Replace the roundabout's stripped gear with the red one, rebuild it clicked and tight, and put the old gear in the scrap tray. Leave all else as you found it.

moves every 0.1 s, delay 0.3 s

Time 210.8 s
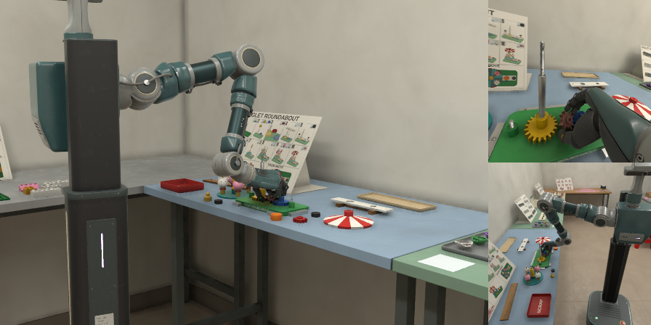C509 R524601707518581555595471511035t515520625i524570626m506571626r490540566l479539560e502498706

Rt500505499i500499499m500497499
Rt500511498i499497499m500493499r500500498l500500498
Rt501515497i499495498m500492498r500500497l501500497
Ri499494498r500500497
Rr500500497l501500497
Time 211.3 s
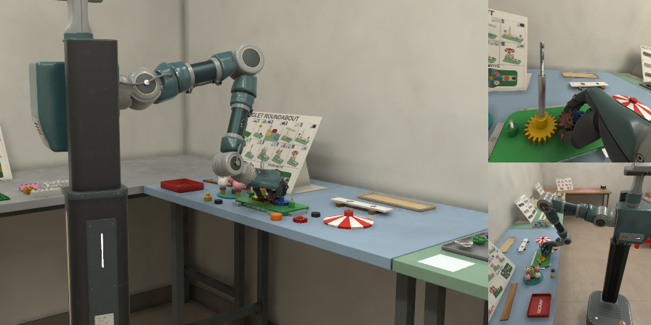C509 R524601707518581555595471511032t515521625i524567625m506570625r490540566l479539559e502498706

Rr500500497
Ri499494499m500492498r500500497l500500498
Rt501514497r500500497l500500498
Rt501515497l500500498
Ri499493498r500501497l500501498
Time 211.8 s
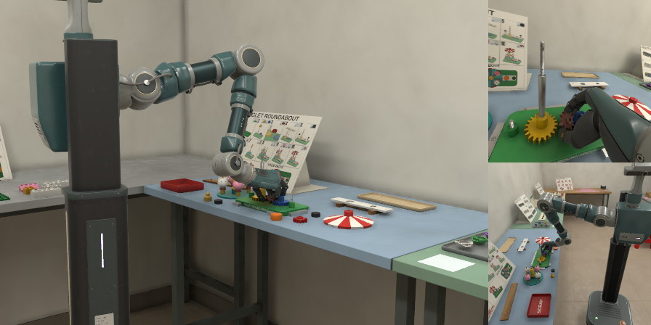C509 R524601707518581555595471511031t516522624i524566625m506570625r490540561l479539555e502498706

Rl500501498
hold
Rt501516496r499501499l500501499
Rm499491497
Rt501517496i499493498r499501499l500501499
hold
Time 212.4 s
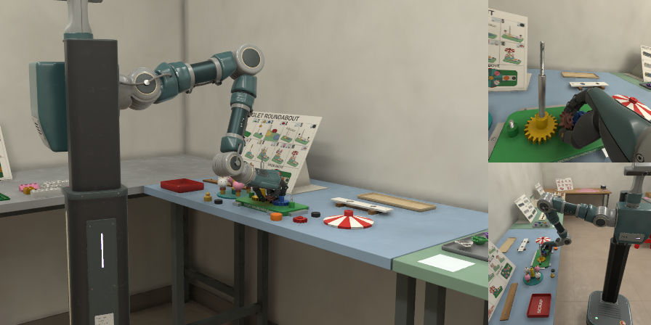C509 R524601707518581555595471511031t516522624i524566625m506569625r491541557l479540552e502498706

R499499500i499492498m500491497r500502499
R499498500
R499493500
R499487499
R500484500496499501500e486482512
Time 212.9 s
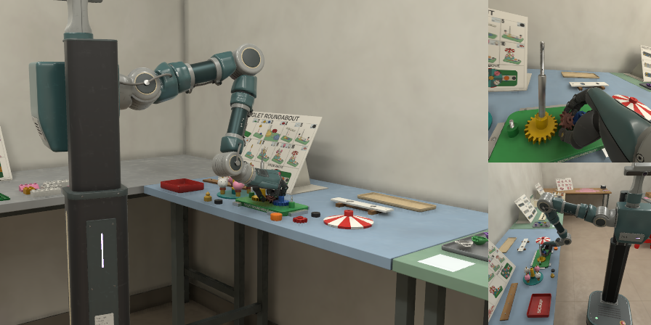C509 R524601707518581555595471511031t516522624i524566625m506569625r490543556l478542551e502497706

R500486501490498503500e478475519
R500488502485497504500e473471520
R499490502484496505500
R500491502483496505500
R500492502483496504500
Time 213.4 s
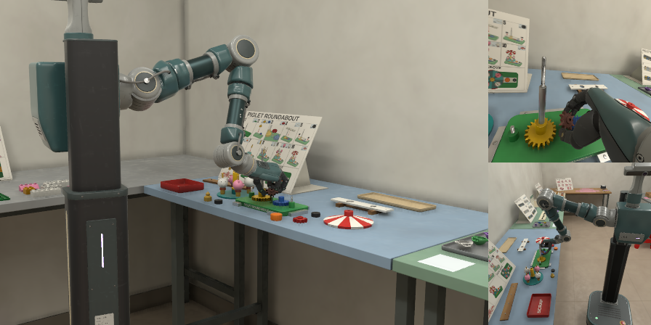C509 R524595707514588545596476516031t516522624i524566625m506569625r490543556l478542551e494487712

R500492502483496504500e471479514
R500492502483496504500e468485518
R500492502483496503500e468489518
R499492502484496503500e473490513
R500494501488497502500
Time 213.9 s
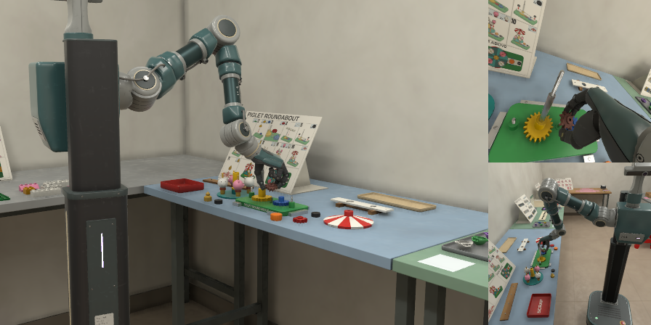C509 R524591707505598520596490527031t516522624i524566625m506569625r490543556l478542551e479474720

R500497500494499501500
hold
Rt500518496
hold
hold
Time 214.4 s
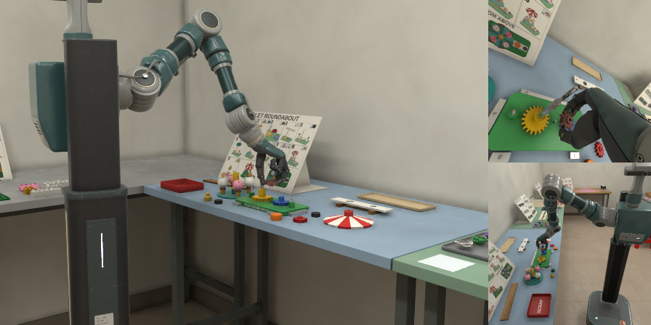C509 R524589707500600500594500533031t516522624i524566625m506569625r490543556l478542551e470471724

hold
hold
hold
R499484499500493500500
R498467498500485500500
R494453497501478500500e486467479
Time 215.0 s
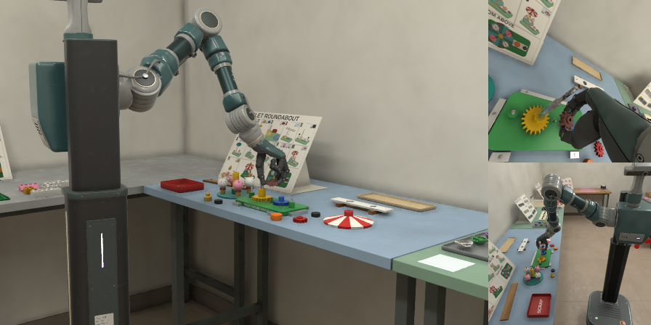C509 R524589707500600500594500533030t515522624i524566625m506570625r490543556l478542551e470471724

R490448497501473500500e479468481
R484446497500471500500e472473487
R479447497499470500500e468479492
R472449498500470500500e467480490
R468452499500471500500e467479485
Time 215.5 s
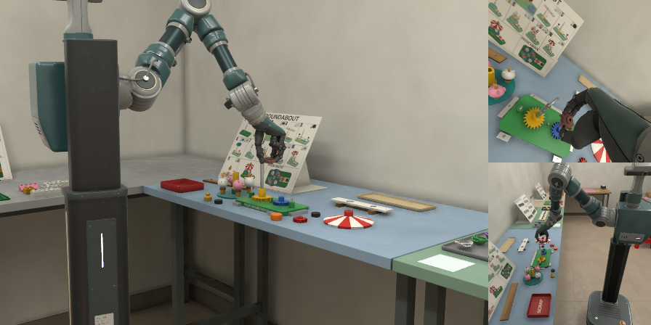C509 R520566707501600500574499567030t515522624i524566625m506570625r490543556l478542551e460455716

R463456500500471501500
R460459502500470501500
R457463506500470500500e461492494
R454467510500470500500e459505512
R451473515499470501500e459511516
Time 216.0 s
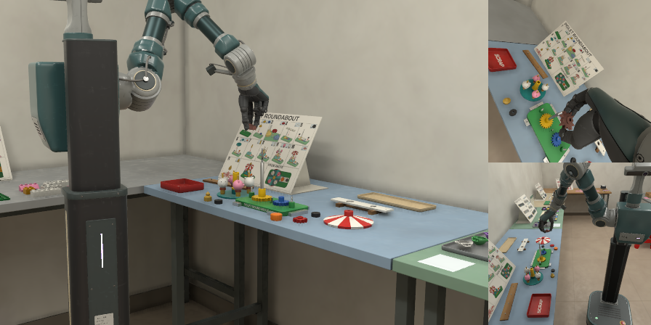C509 R503541707501600500529500596030t515522624i524566625m506570625r490543556l478542551e440445708

R450477519499470501500e459507505
R451482523500470501500e459503495
R451487527500470501500t502518496i498491498e461509501
R454494533500470501500
R457500539500470500500
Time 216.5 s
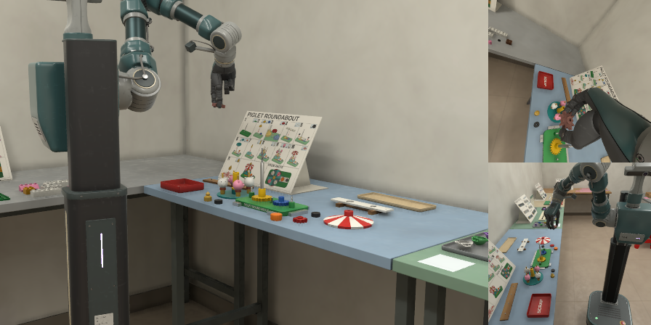C509 R478527716501600500476500597030t515522624i524566625m506570625r490543556l478542551e416447710

R462506542501470501500
R466512544501470501500e491508506
R472518546501470501500e506499503
R476522547501471500500e517496504
R480527547501478501500
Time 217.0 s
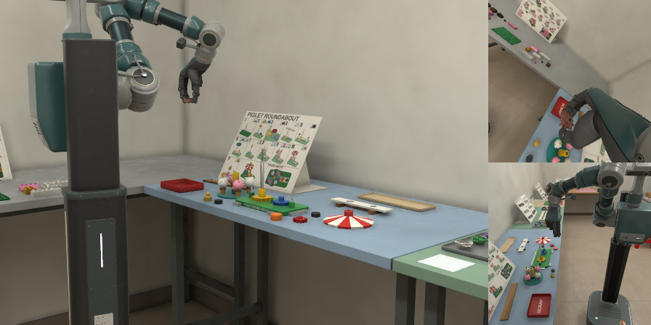C509 R457528736501600499429501571030t515522624i523566626m506569625r490543556l478542551e402453712

R483532546501485501500
R487537544
R491540541
R494544537502500500500
R496547533
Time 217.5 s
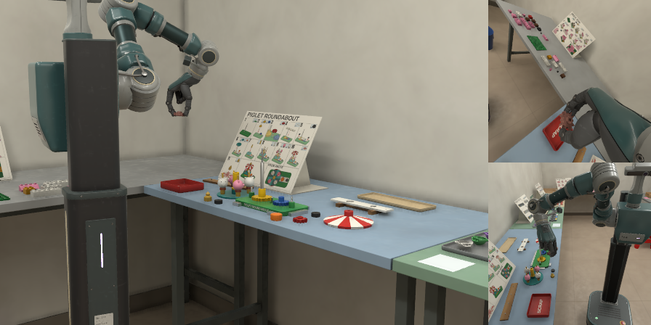C509 R448543760501600498409501542030t515522624i523566626m506569625r490543556l478542551e407458721

R497551529
R498553525501500501500
R499555520e518536525
R500556516
R500556511
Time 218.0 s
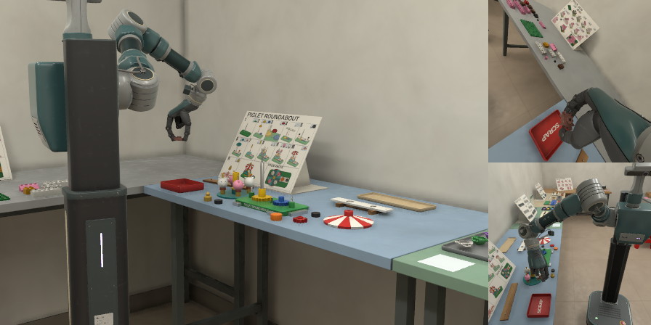C509 R446568777501600499409501542030t515522624i523566626m506569625r490543556l478542551e411475736

R500552507
R499540503
R499526501
R499512499
hold
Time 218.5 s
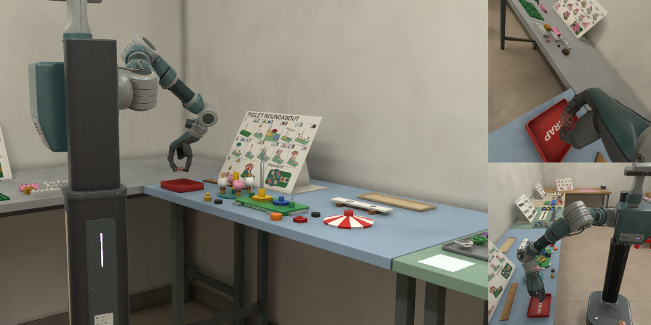C509 R447595782500600499409501542030t515522624i523566626m506569625r490543556l478542551e418493745

hold
hold
R502508502
R504516504
R504520503
R502518501t500517496i499491497e503519504
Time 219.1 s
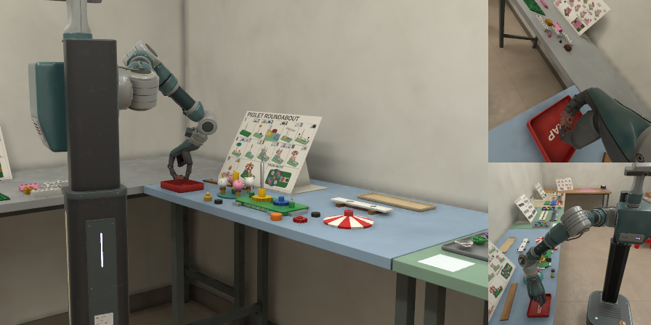C509 R447598783500600500409500542030t515522624i523566626m506569625r490543556l478542551e419496746

R500510499e501515503
Re499507501
hold
hold
Rt500509499i500496499m500496499
